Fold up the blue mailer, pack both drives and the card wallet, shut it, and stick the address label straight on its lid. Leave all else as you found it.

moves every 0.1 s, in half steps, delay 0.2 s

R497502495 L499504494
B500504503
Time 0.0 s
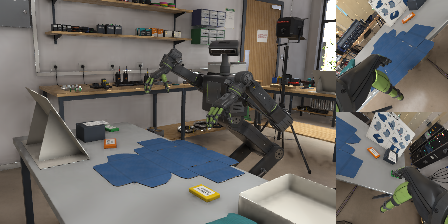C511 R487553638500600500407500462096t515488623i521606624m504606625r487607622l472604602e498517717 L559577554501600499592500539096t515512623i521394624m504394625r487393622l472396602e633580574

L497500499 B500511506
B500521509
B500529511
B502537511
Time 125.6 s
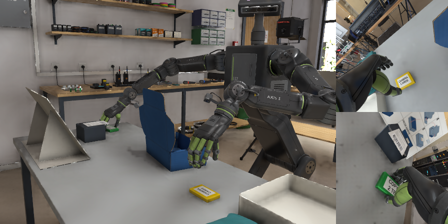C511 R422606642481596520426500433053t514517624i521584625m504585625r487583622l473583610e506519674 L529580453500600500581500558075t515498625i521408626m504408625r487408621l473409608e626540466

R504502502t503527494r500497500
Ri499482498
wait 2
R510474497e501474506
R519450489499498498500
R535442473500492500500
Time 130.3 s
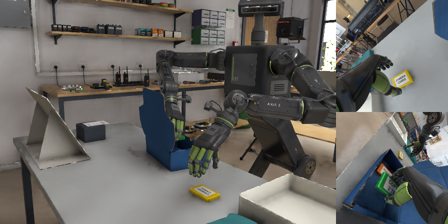C511 R505590543475596488543500410052t514516624i521583625m504583625r488579622l473579610e496508636 L530588453500600500581500558075t515498625i521408626m504408625r487408621l473409608e626543467

R501550502 L502554503t500497500i500504500m500505500r500505500l500505501
R502536503 L502540503
R499522503 L501526502i500504500m500505500r500505500l499503500
R501510502 L501512502t500497500i500505500m500504500r500504500l499498499
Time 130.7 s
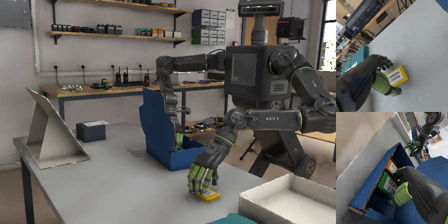C511 R505603543475596488543500410052t514516624i521583625m504583625r488579622l473579610e497517633 L530602453500600500581500559072t515497625i521410626m504410625r488410621l473413610e627548470

hold
L501498502t500497500
Rt501521496i500487499m500492499r500499500 Lt500497500i500505500m500505500r500505500l499493498
Rt500507499i500496500m500497500 Lr500505500
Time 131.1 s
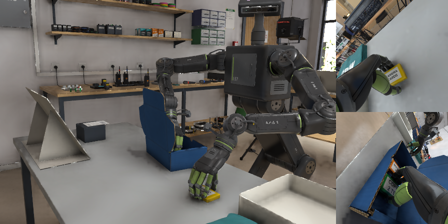C511 R505605543475596488543500410052t515516624i521583625m504583625r488579621l473579610e497519633 L530605453500600500581500559064t515494625i521416626m504415625r488415621l474417611e626549471

Rt500499500i500501500m500501500r500501500l500501500 Lt500497500i500505500m500505500r500505500
Rt500497500i500503500m500503500r500504500l500504500 Lt500497500i500505500m500505500r500505500
Rt500496500i500505500m500505500r500506500l500506500 Lt500497500i500505500m500505500r500505500
Rt500489500i500508500m500509500r500512500l500508500 Lt500496500i500505500m500505500r500505500
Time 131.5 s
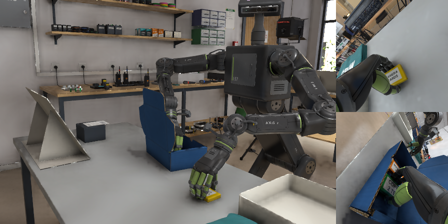C511 R505605543475596488543500410056t515514624i521584626m504585626r487579621l473579610e497519633 L530605452500600500581500559055t515491625i521421626m504420625r488420621l473412610e626549471

Rt500491500i500509500m500504500 Lt500500499i500501500m499500500r500506500
R501500502t500495500i500508500m500499500r500504500 Lt501489499i500505499m500502499r500501500
Ri500505499l500503499 Lt501476497i500510498m500504499r500502500
Ri500497500 Lt501469495i499514497m500507498r500503499l500499500
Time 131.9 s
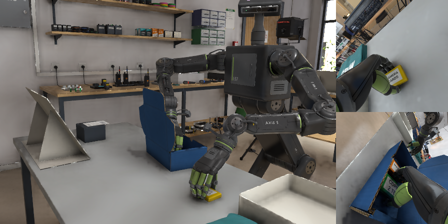C511 R505605543475596488543500410073t514505624i521593626m504591626r487590621l473588609e497519633 L530605453500600500581500559053t515492624i521424626m504423625r487425622l473412610e626549471

hold
Rt501501500i500494500r500499500 Lt501470494i499517497m500510498
Rt501507500i500497500m500498499
Rt501516500i500493501m500496500 Lt500470494
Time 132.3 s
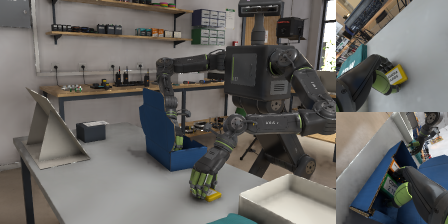C511 R505605543475596488543500410071t514504624i521593625m504589626r487590621l473590609e497519633 L530605452500600500581500559049t516488624i520424625m504424625r487424622l473411609e626549471

Rt501520499i500491501m500495499
Rt501510500i500493500m500498500
Rt500505499i500494499m500494499r500491500l500494501
Rt500501500i500496500m500494500l500491500
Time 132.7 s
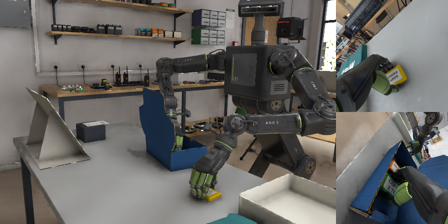C511 R505605543475596488543500410055t515517624i521587626m504587625r487589621l473590609e497519633 L530605452500600500581500559049t516488624i520424626m504424625r487424621l473411609e626549471

R502496503t500500499i500498500
R500470504t501500500i501500500m500496500
R499440503t500497500i501502500m500498500r500498500
R503410501t499498500i500502500
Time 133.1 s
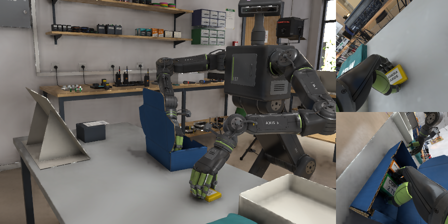C511 R505605543475596489543500410055t515514624i521585626m504584625r487581621l473581609e497519633 L530605452500600500581500559049t516488624i520424626m504424625r487424621l473411609e626549471

R503400505500502500500t499502500i499500500e499436519
R495416524498510492500t500512499i499493500m500496499r500499500l500499500e501448534 Lt499470494i500517496
R488442544494518485500t500505500i500496500m500495500r500495500l500494500
R483464558491524480500t500504500i500489500m500488500
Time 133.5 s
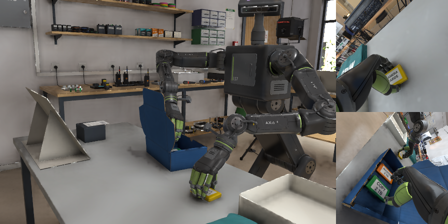C511 R505586543475596488542499409056t515514624i521586626m504582625r487579621l473581609e496508637 L530605452500600500581500559049t516488624i520424626m504424625r487424621l473411609e627549471

R479474563490526478500t500502501i501488500r500495500l500494500
R478480561491528475500i500489500m500495500r500495500l500495500
R478480559491528475500t500503500m500498500r500495500
R476480555489528476500t500504499i500497499m500498500r500497500e522504566
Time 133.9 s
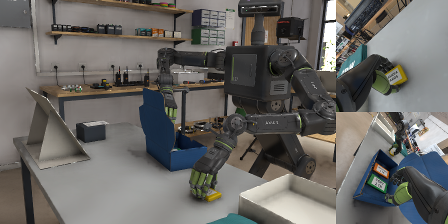C511 R501579556488598485523488403036t515520624i521573626m504571625r487574621l473575609e498505653 L530605453500600499581500559049t515489624i521425625m504424625r487424621l473411609e626549471

R474482552490528478500t501515497i500492498m500495499e523506560 L501496502
R474484547492528477500t500504500i500497500m500499500e525512559
R475486544491528475500t501510498i500495499m500497499e525512552
R473486541489528476500t499493501i500505501m500502500
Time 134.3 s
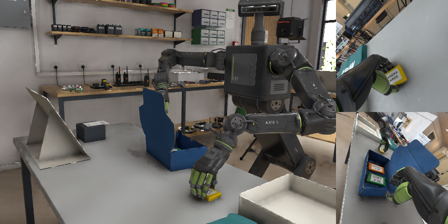C511 R497575567501598478499478402021t516530623i521565624m504568625r487570621l473572609e503506669 L530605453500600500581500559049t515489624i521425625m504424625r487424621l473411609e626549471

R471486538490530478500
R472488535490528478500m500502501
R471488530489528476500
R471490526491528475500
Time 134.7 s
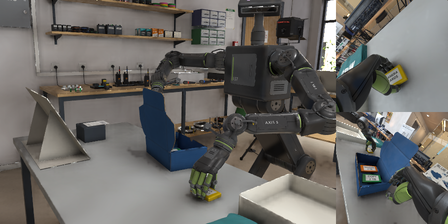C511 R491572575512594469473473408028t515526624i521569625m504569625r487570621l473572609e509509680 L530605453500600499581500559049t515489624i521425625m504424625r487424621l473411609e626549471

R471490521491528475500
R471492517490528478500
R471492514490528478500
R471494510489528476500
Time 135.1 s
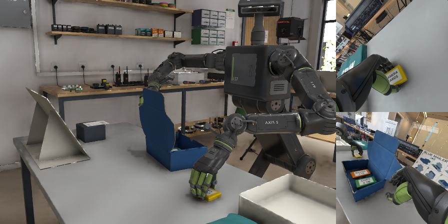C511 R485570580521588458449473418030t515524624i521569625m504569625r487570621l473572609e513511686 L530605453500600499581500559049t515489624i521425625m504424625r487424621l473411609e626549471

R471494505489528476500
R470492501489528476500
R472492495490528478500
R473494490490528478500
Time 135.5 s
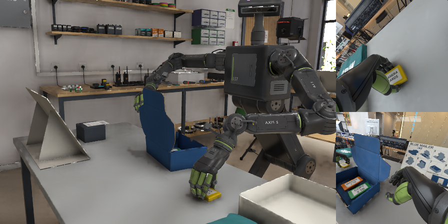C511 R478568581525580446428478434030t515524624i521569625m504569625r487570621l473572609e514511687 L530605453500600499581500559049t515489624i521425625m504424625r487424621l473411609e626549471

R475494484489528476500
R476494479491528475500
R477492476491528475500e471428441
R475490473490530478500e474436434
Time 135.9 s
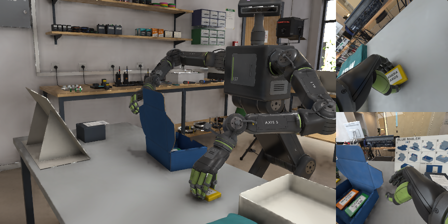C511 R472567578525571434413487453030t515524624i521569625m504569625r487570621l473572609e511506683 L530605453500600499581500559049t515489624i521425625m504424625r487424621l473411609e626549471

R480494472493528479500e479458443
R488494484495518487500e488478463
Re496490484
R503498501500500500500
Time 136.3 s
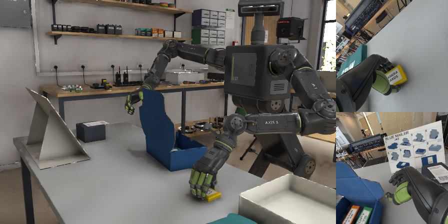C511 R466565571521562425404500473030t515524624i521570625m504569625r487570621l473572609e506493671 L530605453500600500581500559049t515489624i521425625m504424625r487424621l473411609e626549471

hold
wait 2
R503496501
R504494500
hold
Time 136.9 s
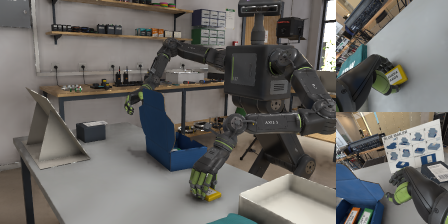C511 R466566571521562424404500474030t515524624i521570625m504569625r487570621l473572609e505492669 L530605453500600499581500559049t515489624i521425625m504424625r487424621l473411609e626549471

hold
hold
L501470502
L501442506
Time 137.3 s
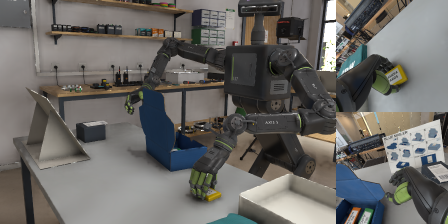C511 R467565571521562424404500473030t515524624i521570625m504569625r487570621l473572609e505491669 L530605453500600499581500559049t515489624i521425625m504424625r487424621l473411609e626549471

L505434529500502500500
L508438558502506499500
L505440578502508499500
L501444590500508500500
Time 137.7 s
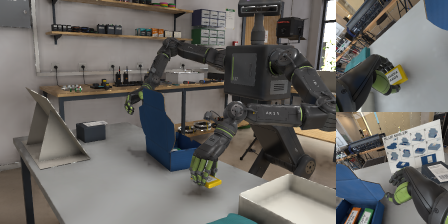C511 R467565571521562424404500473030t515524624i521570625m504569625r487570621l473572609e505491669 L530594457500600500582500558049t515489624i521425625m504424625r487424621l473411609e627546469

L496450594500508500500e477500500
L491454597502508499500e463504503
L488458599502506499500
L486464600500506500500
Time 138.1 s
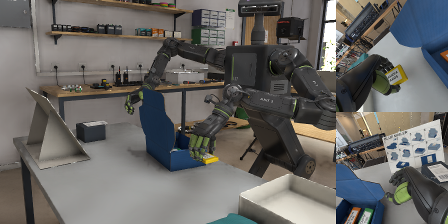C511 R467565571521562424404500473030t515524624i521570625m504569625r487570621l473572609e505491669 L530582476500600500585501553049t515489624i521425625m504424625r487424621l473411609e626545468

L482472600500508500500
R503498501 L474476600500506500500
L469484599499506498500
L463492597499506498500
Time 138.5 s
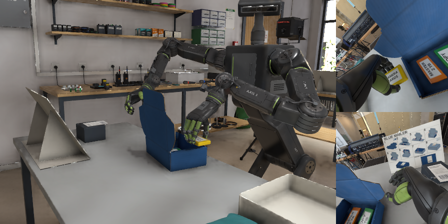C511 R467565571521562424404500473030t515524624i521570625m504569625r487570621l473572609e505491669 L526575498499600500587501549049t515489624i521425625m504424625r487424621l473411609e614549472

L457502594502506499500e417516545
L452512590503506501500e424512548
L448524583501506502500
L448530574
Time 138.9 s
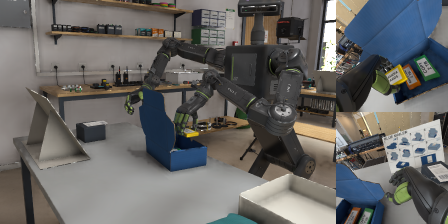C511 R467565571521562424404500473030t515524624i521570625m504569625r487570621l473572609e505491668 L517575519500600500589500545049t515489624i521425625m504424625r487424621l473411609e595554481

L468520544500502500500
hold
L503498498
hold
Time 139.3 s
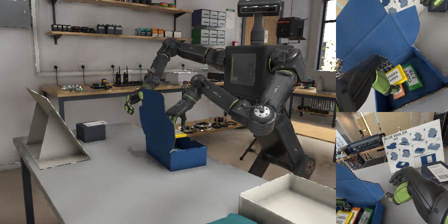C511 R466565571521562424404500473030t515524624i521570625m504569625r487570621l473572609e505491669 L508580532501600500590499543049t515489624i521425625m504424625r487424621l473411609e583557492

hold
hold
R499498498508494493500 L500532500
R500496496515490487500 L500564500
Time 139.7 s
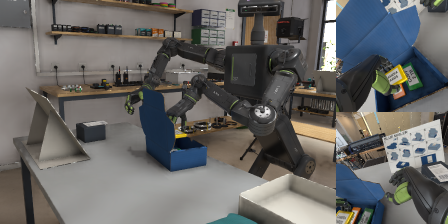C511 R467565571521562424404500473030t515524624i521570625m504569625r487570621l473572609e505491668 L508580532500600500590500543049t515489624i521425625m504424625r487424621l473411609e583557492

R500496493518488483500 L502576499
R502494492518486483500 L503566498e521518504
R501496495519486485500 L503548498
R500496496517488486500e492510486 L502528499t499477497i500512498m500507498r501503499
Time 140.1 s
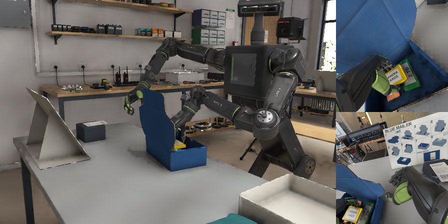C511 R467565570533566433407513467030t515524624i521570625m504569625r487570621l473572609e505491668 L508593532501600500590499543049t515489624i521425625m504424625r487424621l473411609e587561493

L502512499t499492500i500504500m500503500r500501500
R502498499503498498500 Lt500501500i500499500m500499500r500499500l500499500
Lt500503500i500497500m500497500r500497500l500497499
R503496498500500500500 Lt501504500i500495500m500495500r500495500l500495498
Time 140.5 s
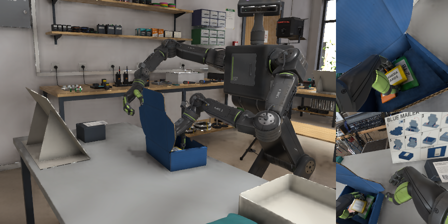C511 R467565570543569442411525462030t515524624i521570625m504569625r487570621l473572609e504493666 L508599532500600500590500543051t514490625i521424626m504424626r487424621l473411609e589563494

Lt501506500i500489500m500490500r500490500l500494498
Lt501502500i500492500m500492500r500492500l500498499
Lt500499500l500502501
Lm500499500l500505502
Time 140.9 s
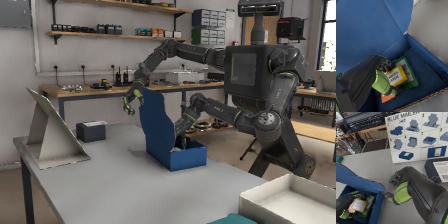C511 R467565570544569442411525462030t515524624i521570625m504569625r487570621l473572609e504493665 L508599532500600500590500543064t515495625i521416626m504416626r487416622l473406608e589563494

Lt500498500
hold
hold
L503494501
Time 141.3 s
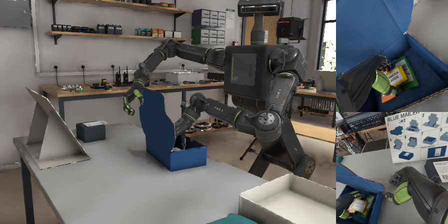C511 R467565570544569442411525462030t515524624i521570625m504569625r487570621l473572609e503493665 L508599532500600500590500543065t515493625i521413626m504413626r487413621l473411609e589563494

L503470501
L502442499
L502418499
L508408493501500502500t500495500i500505500m500506500r500506500l500504500
L527426463505498504500t500489500i500511500m500512500r500512500l500510500e513474463
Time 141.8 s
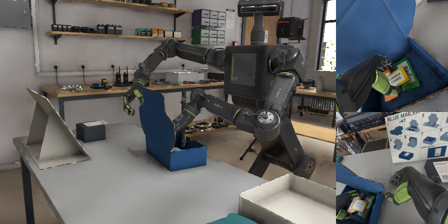C511 R467565570544569442411525462030t515524624i521570625m504569625r487570621l473572609e504493665 L508593532500600500590500543064t515493625i521413626m504414626r487413621l473411609e588561493

L549454428510498506500t500489500i500511500m500512500r500512500l500510500e562480439
L557470407513498506500t500490500i500512500m500511500r500511500l500510499e592484431
L555474404517496509500t500491500i500506500m500506500r500505500l500503500e602480437
L552474406519496510500t500497500i500505500m500504500r500504500l500504500
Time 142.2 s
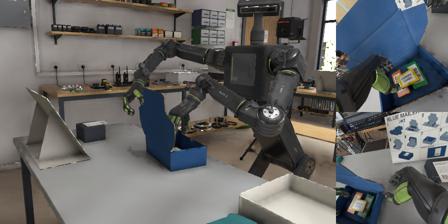C511 R466565570544569442411525462030t515524624i521570625m504569625r487570621l473572609e504493665 L513578524497600504590501544046t515484625i521423626m504424626r487424622l473420610e591556485

L546474404520496511500t500497500l500503500
L538476402524494514500t500495499i500505499m500502499
L528476403528494516500t500498500i500501500m501500500
L514478411532494519500i500499500
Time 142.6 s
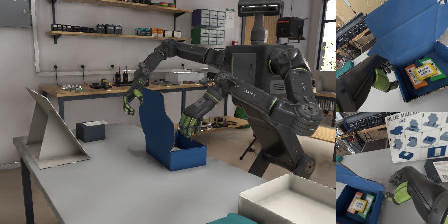C511 R467565570544569442411525462030t515524624i521570625m504569625r487570621l473572609e504493665 L523572503490598517589501546032t515478625i521430626m504430626r487430622l473426609e615551472

L502482423532494519500
L487486438532492519500i500499500
L477488451532492519500
L467488463530492520500m499500500
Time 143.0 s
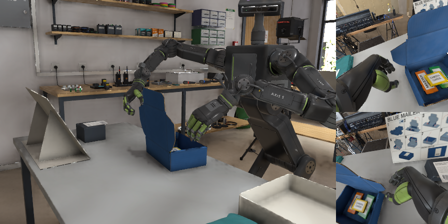C511 R467565570544569442411525462030t515524624i521570625m504569625r487570621l473572609e504493665 L526568484476589538586502550030t515475625i521431625m505431626r487430621l473428609e633544468

L461488472530492520500
L454488480532494519500
L454488487529494518500
L471492494518496511500
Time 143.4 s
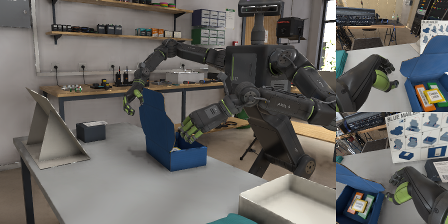C511 R467565570544569442411525462030t515524624i521570625m504569625r487570621l473572609e503493665 L518565476462574556583501556030t515476625i521431625m504431626r487430621l473428609e632547470

L492496498505498504500
hold
hold
hold
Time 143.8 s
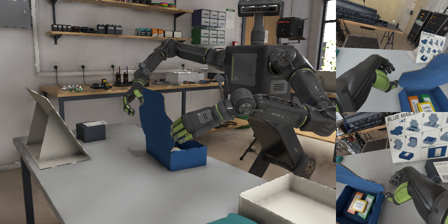C511 R467565570544569442411525462030t515524624i521570625m504569625r487570621l473572609e503493665 L511563474455562564582500558030t515476625i521431625m504431626r487430621l473428609e627551472

hold
L500498504
R499498503
hold
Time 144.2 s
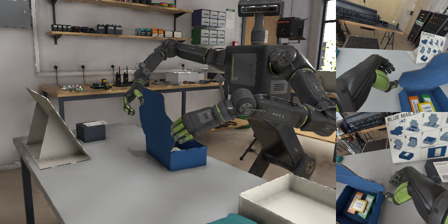C511 R467565570544569442411525462030t515524624i521570625m504569625r487570621l473572609e504493665 L511564474454562564582500558030t515476625i521431625m504431626r487430621l473428609e627551472

R501498502
R503498501
hold
Re499510503
Re500524512
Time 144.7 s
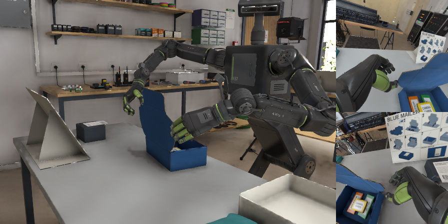C511 R466565570544569442411525462030t515524624i521570625m504569625r487570621l473572609e504493665 L511563475454562564582500558030t515476625i521431625m504431626r487430621l473428609e627551472

Re500534516
Re500538516
Re501538513
Re503544517
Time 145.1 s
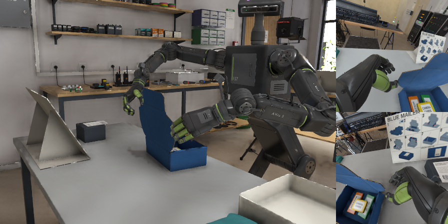C511 R467565570544569442411525462030t515524624i521570625m504569625r487570621l473572609e504497668 L511563475454562564582500558030t515476625i521431625m504431626r487430621l473428609e627551472

Re502542511
R501496502e503540510 Le499498498
Re503546510 Le500498500
Re504540507
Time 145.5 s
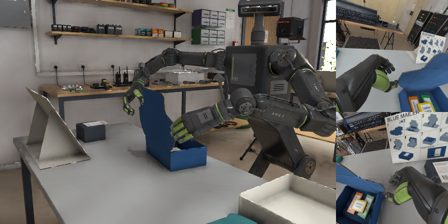C511 R466565570544569442411525462030t515524624i521570625m504569625r487570621l473572609e504505671 L511564475454562564582500558030t515476625i521431625m504431626r487430621l473428609e627551472

Re505546504
Re506548503
R501496502e505540501
Re506544499
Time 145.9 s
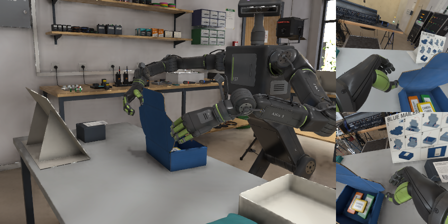C511 R467565570544569442411525462030t515524624i521570625m504569625r487570621l473572609e505515673 L511563475454562564582500558030t515476625i521431625m504431626r487430621l473428609e627551472

R503498501e508548498
Re509546495
R501500502e508544493
Re508538493
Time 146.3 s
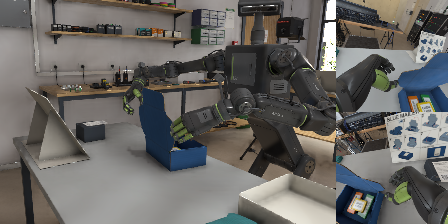C511 R467565570544569442411525462030t515524624i521570625m504569625r487570621l473572609e507525673 L511563475454562564582500558030t515476625i521431625m504431626r487430621l473428609e627551472

R501498502
hold
hold
hold
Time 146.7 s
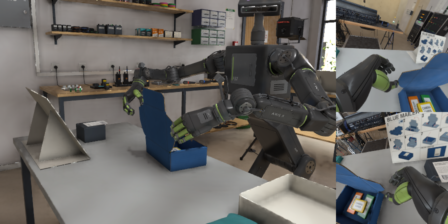C511 R466565570544569443411525462030t515524624i521570625m504569625r487570621l473572609e508532672 L511563475454562564582500558030t515476625i521431625m504431626r487430621l473428609e627551472

R506498499492506507500t500502500i500499500m500499500r500497500l499497500 L500498504t500496499i500502499m500501499r500503500l500503500
R509498495485512513500t501509499i500495499m500497499 L500498507t501490498i500505499m500503499
R510498494481514515500t501503500i500498500m500499500 L499498510t500495499i500502500m500501500l500503500
R510498494480512518500t501510498i500494499m500497499l500499500 L499498510t501491498i500504500m500503500
R510500494480512518500t500501500i500499500m500499500 L499498510t499504501i500498501m500499501
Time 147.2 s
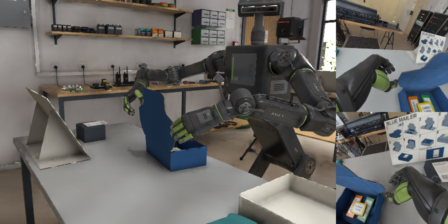C511 R467565569538568437408518465026t515527624i521568625m504568625r487568621l472570609e510533675 L511564475454562564582500558024t515472624i521433625m504432625r487433622l473430609e627551472

R511500491483512514500t500507498i500496499m500497499r500495500l500495500 L498496513t500497500i500502500m500501500r500504500l500505500
R515498482489506509500t499499502i500497501m500496501 L493498520t499501501i500504500m500504500
R520498470i500498501 L487498530m500505500r500504500
R520498466t500497501i500501500m500501500 L484498537t500502501i501500500m501500500
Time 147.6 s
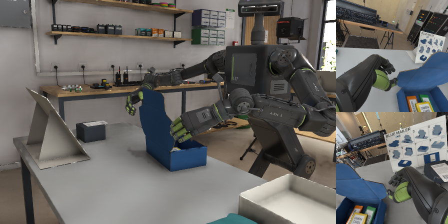C511 R468565567522563425404502473017t516533623i521564625m504566625r487566621l472568609e514536679 L511563478454562564582500558020t515469624i521434625m504433625r487434622l473432609e626551472

R518498467t501510497i500495498m500497498 L486498536t501493498i500503499m500501499
R511496480t500500499i500499500m500499500 L492498523t500501500i500499500m500501500
R506498494t500498501 Lt500494498i499504499m500503499
Rm500500501 Lt501489496i500507498m500505499
